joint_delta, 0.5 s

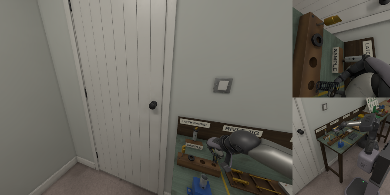R joints 136 46 53 97 -85 -49 3, 584 -161 105, 25 -30 -92, 78 63 0, 4, tips 13 27 104, 14 50 105, 6 36 55, -8 34 50. Torso joints 568. Base. Camera 140 28 488, 91 31 -28, 32 -95 0

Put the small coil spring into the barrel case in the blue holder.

R632513534672513403645496t501510497i501490497m500501498r500501498
